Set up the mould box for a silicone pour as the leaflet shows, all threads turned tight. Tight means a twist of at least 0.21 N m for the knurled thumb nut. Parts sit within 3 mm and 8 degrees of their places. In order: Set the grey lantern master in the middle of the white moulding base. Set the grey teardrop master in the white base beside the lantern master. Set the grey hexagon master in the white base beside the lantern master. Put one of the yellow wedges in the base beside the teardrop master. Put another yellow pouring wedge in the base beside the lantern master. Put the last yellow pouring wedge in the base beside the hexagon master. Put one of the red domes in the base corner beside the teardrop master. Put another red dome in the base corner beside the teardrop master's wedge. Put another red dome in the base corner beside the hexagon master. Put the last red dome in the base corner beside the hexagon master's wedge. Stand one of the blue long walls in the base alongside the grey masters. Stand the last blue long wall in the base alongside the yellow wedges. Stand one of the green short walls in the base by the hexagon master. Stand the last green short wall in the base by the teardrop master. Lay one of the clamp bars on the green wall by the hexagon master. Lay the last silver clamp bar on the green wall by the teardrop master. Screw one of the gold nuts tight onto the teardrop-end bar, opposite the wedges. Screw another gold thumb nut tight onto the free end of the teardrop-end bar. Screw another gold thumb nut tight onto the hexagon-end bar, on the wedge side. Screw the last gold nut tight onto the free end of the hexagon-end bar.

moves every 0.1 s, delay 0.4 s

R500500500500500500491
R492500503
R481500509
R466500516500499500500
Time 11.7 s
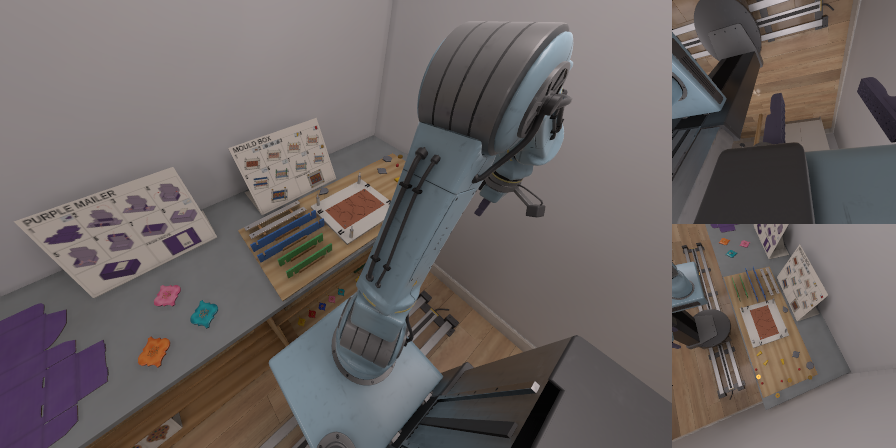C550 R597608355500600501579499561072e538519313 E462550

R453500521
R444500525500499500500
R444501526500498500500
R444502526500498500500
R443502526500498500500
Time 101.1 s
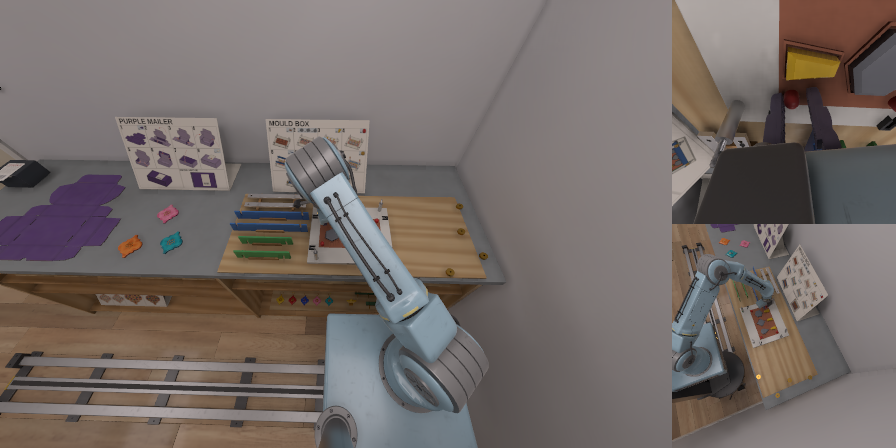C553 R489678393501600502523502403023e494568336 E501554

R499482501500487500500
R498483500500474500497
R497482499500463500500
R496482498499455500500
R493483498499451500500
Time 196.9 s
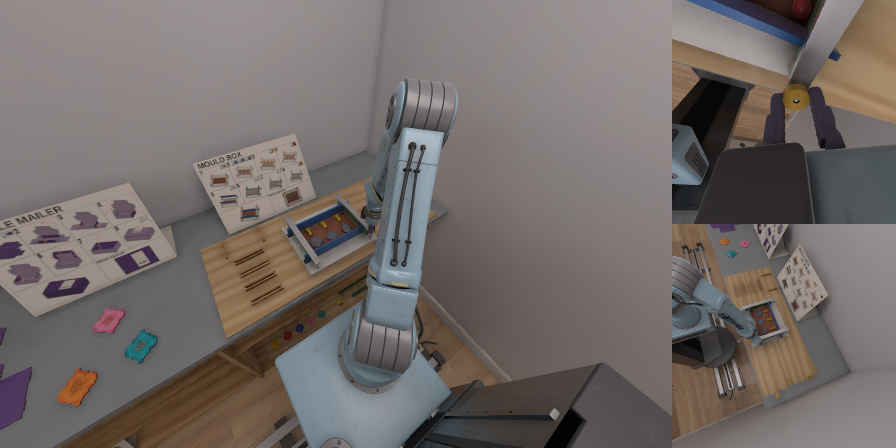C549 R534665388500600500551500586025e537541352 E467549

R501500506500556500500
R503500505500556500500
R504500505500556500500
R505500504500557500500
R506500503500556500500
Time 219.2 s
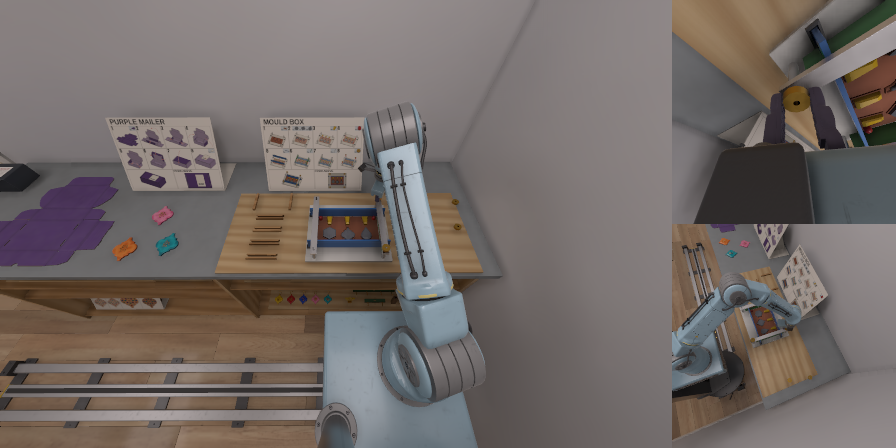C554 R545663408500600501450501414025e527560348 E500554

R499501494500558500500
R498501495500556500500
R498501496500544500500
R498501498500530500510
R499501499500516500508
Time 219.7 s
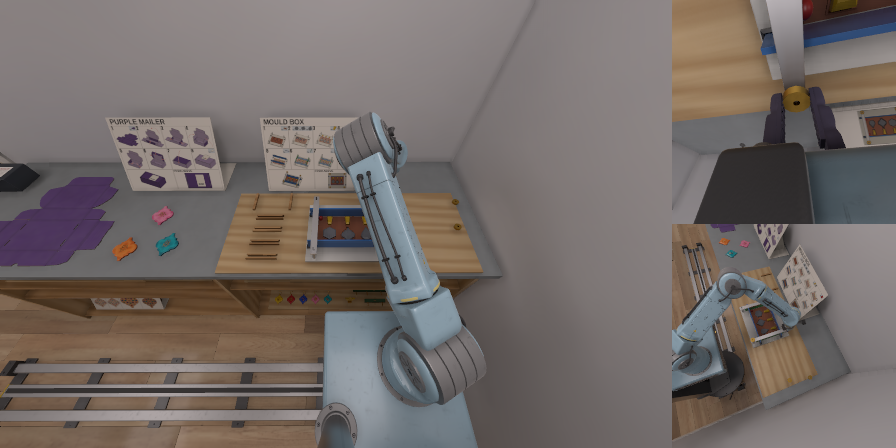C554 R547663406500600501400500506025e514565348 E500554

hold
R499501500
Re497504501
R500501499
R501501498e497503500
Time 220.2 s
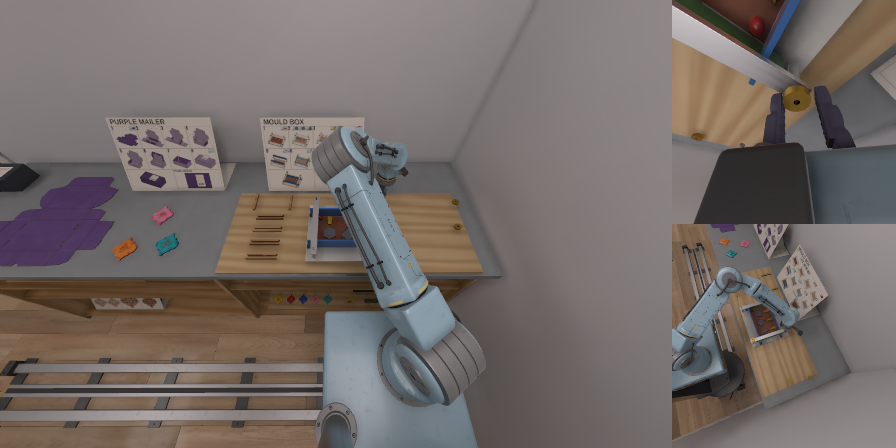C554 R546663404500600501428500569031e505571347 E500554

Re497503500
hold
hold
hold
hold
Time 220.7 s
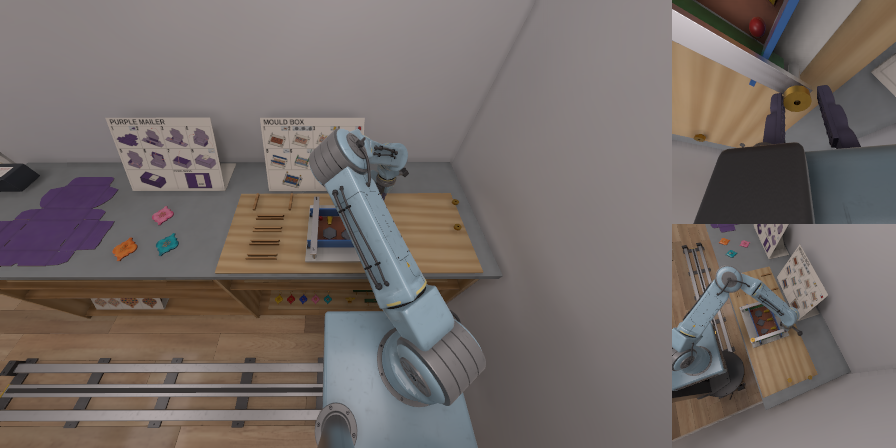C554 R546663403500600501429499570033e504572347 E500554

R502500502500476500500
R504500505500452500500
R504499507500445500500
R502500507500444500500
R500500508500443500500
R499500508500443500500
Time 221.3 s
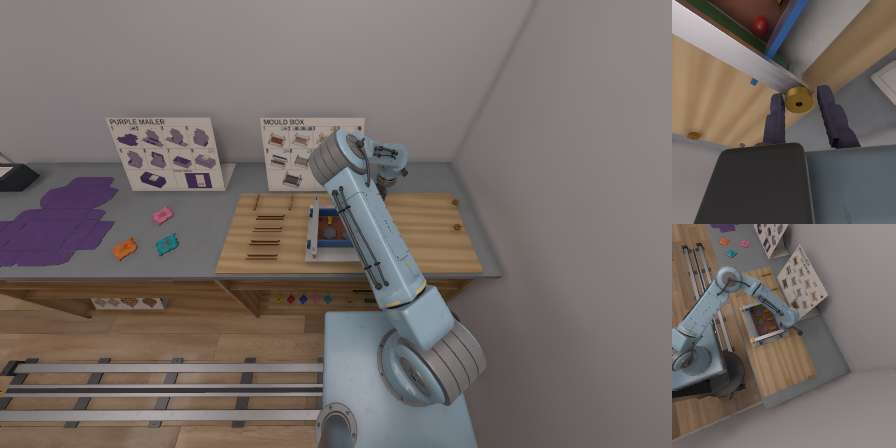C554 R547664403500600501419500559033e505571347 E500554

R496499507500443500500
R495499506499444500500
R494500505499443500500
R493500504500443501500
R493499502500444501500
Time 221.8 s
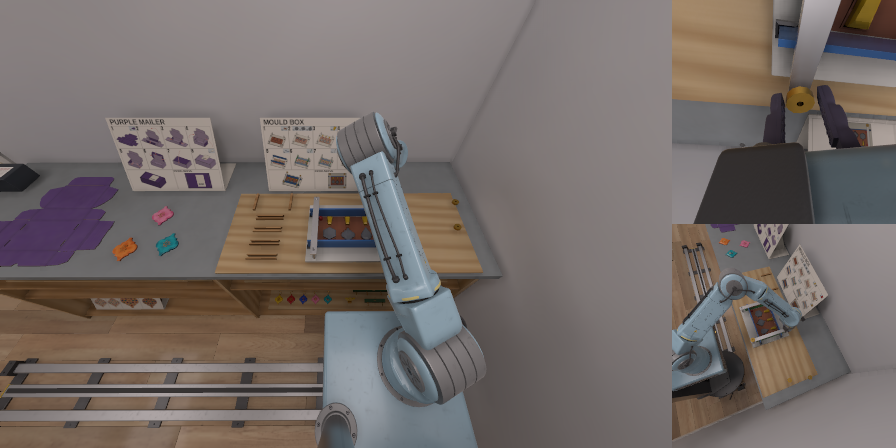C554 R547664407500600501405501468033e518564348 E500554

R493500500500444500500
R492500499500445500500
R492500497500444500500
R494500495500443500500
R495500494500443500500
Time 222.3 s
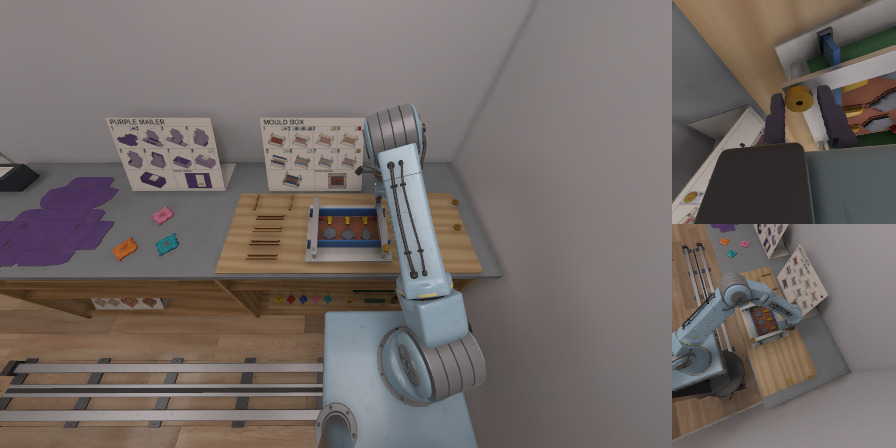C554 R544663409500600501494500400033e530560349 E500554

R496500493500444500500
R498500493500445500500
R499500493500445500500
R501500492500444500500
R502500492500445500500
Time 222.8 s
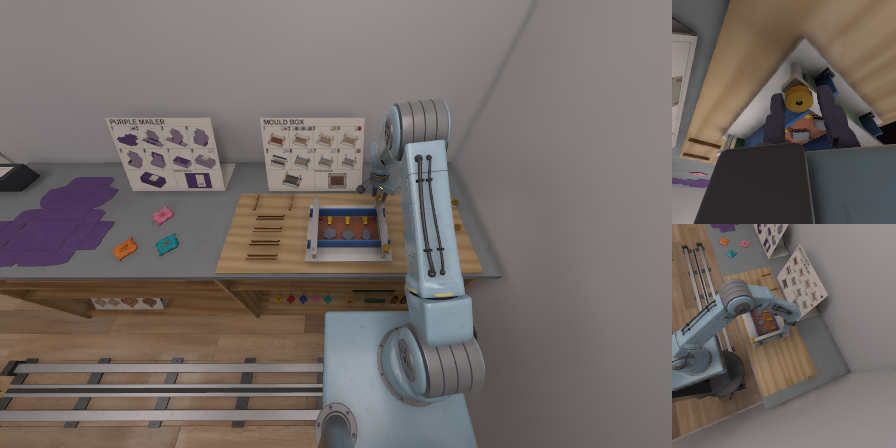C554 R540663408500600500585501448033e540556348 E500554

R504500493500445500500
R505500495500443500500
R507500496500444500500
R508500497500445500500
R508500499500445500500
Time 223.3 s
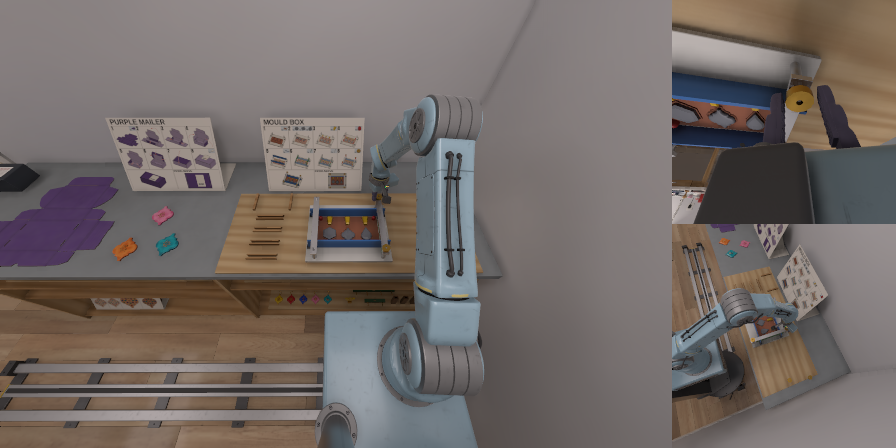C554 R540664403500600500587500549033e551554347 E500554

R507500500500444500500
R507500502500446501500
R507500503500447501500
R506500504500448500500
R504501505500448500500e529518502
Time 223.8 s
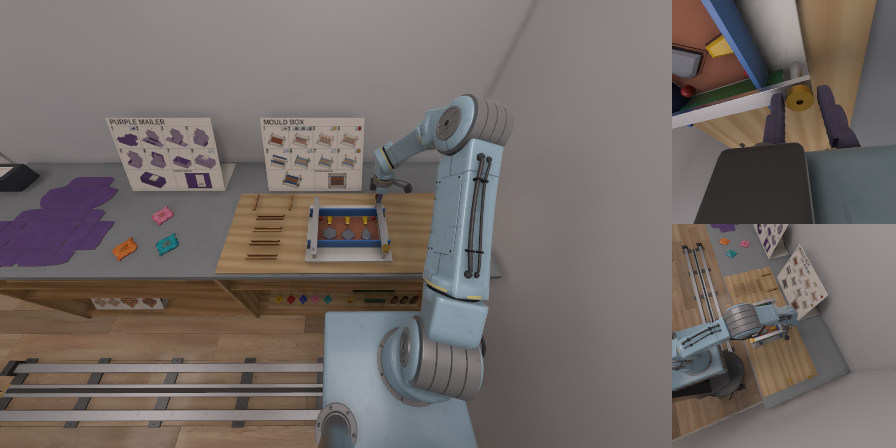C554 R544664402501600500499500600033e564555346 E500554

R503501506499446500500e543530503
R503500507500453500500e540531503
R499499506501467500500e519518503
R497500503500480500500
R499501501500492500486
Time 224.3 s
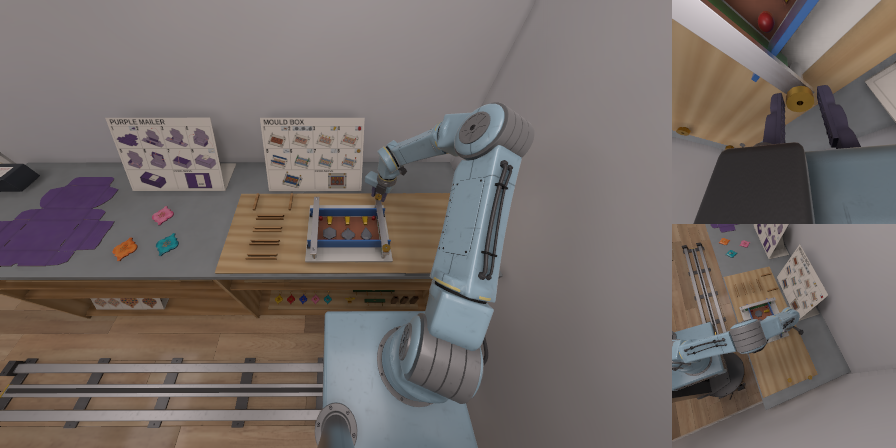C554 R547663403500600500414500552033e577561347 E500554

hold
hold
hold
hold
hold
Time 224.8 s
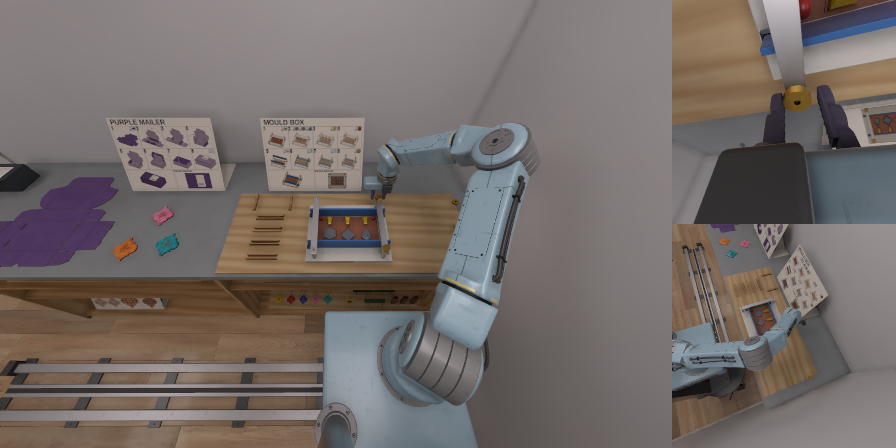C554 R547664405500600500400500499031e587570348 E500554

R500500497499524500490e481484499
R499501494499547500500e459469498
R498500494500555499500e459471497
R497500495500553499500e472483498
R496500495500552500500e479489499
R495500496500553500500
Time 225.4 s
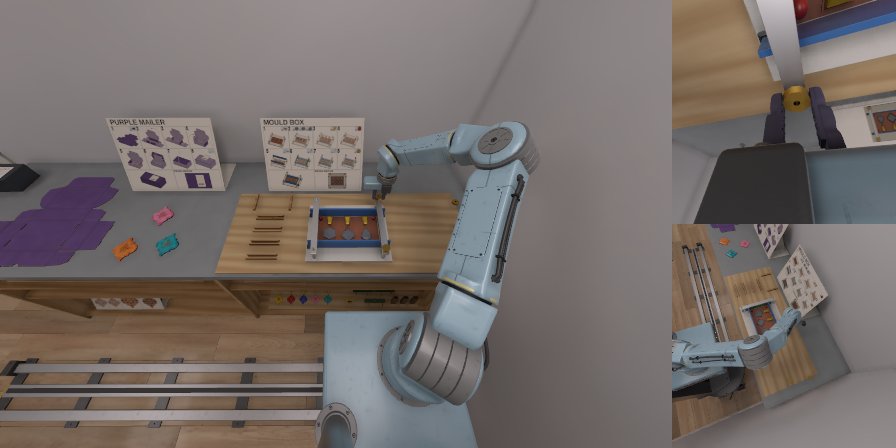C554 R546664405500600500401500512025e584567348 E500554

R495500497499554500500
R494500498499556500500
R494500500500556499500
R494500501499556500500
R495500502499556500500
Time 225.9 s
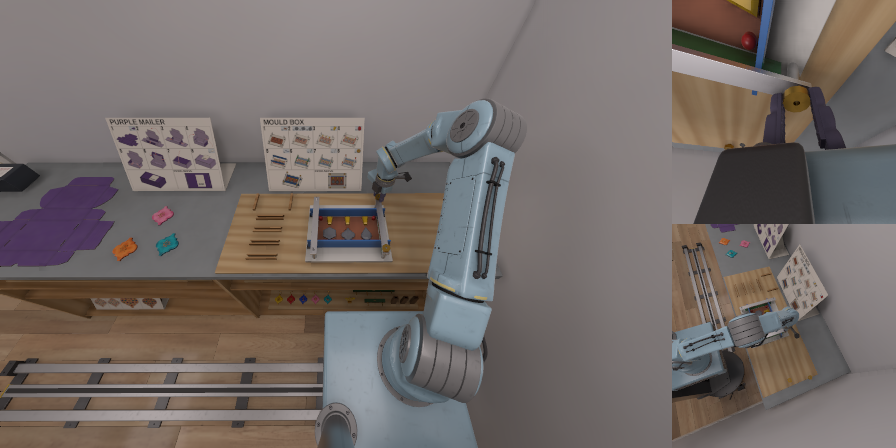C554 R545664403500600500450499586025e569557347 E500554

R496500503500556500500
R496500504500557500500
R497500505499555500500
R499500506499557500500
R500500506500556500500
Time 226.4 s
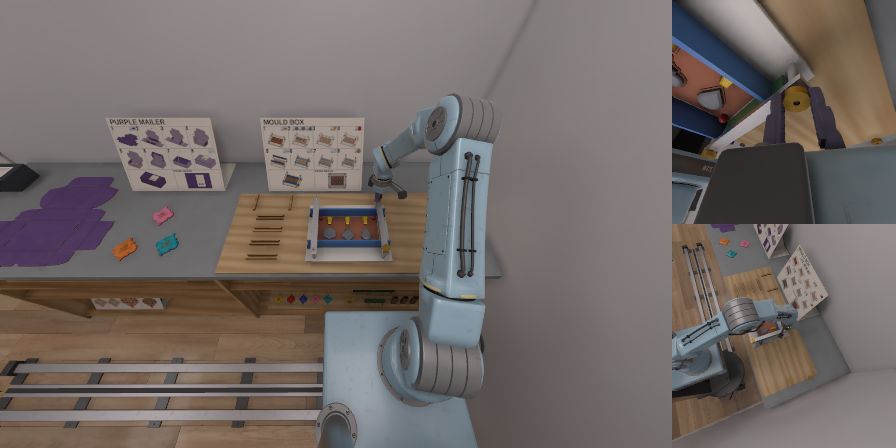C554 R542664403500600500559500580025e556555347 E500554

R502500506500556500500
R503500505500556500500
R504500504500556500500
R505500504500555500500
R506500503500555500500
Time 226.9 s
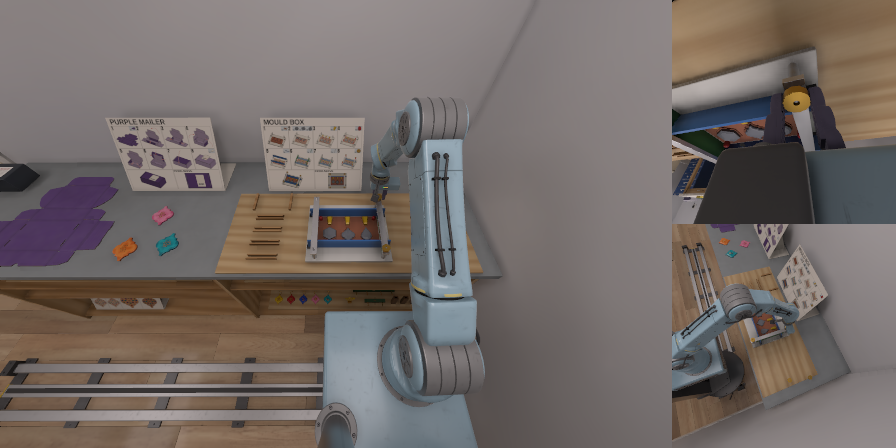C554 R541664406500600501599500485025e544555348 E500554

R506500501500557500500
R507500500500557500500
R507500499500556500500
R506501497500557500500
R506501496500556500500
